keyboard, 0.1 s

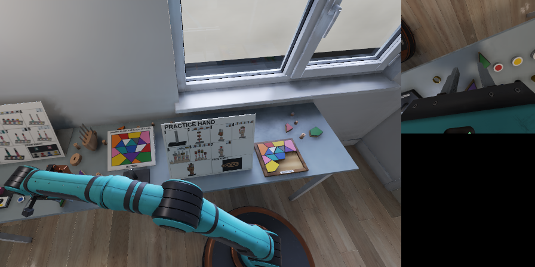R -585 841 236, 1 100 0, -100 1 0, 43. Camera 898, 1 82 58, 100 -1 0

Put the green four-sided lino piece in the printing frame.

> a7 f1 w2 e1
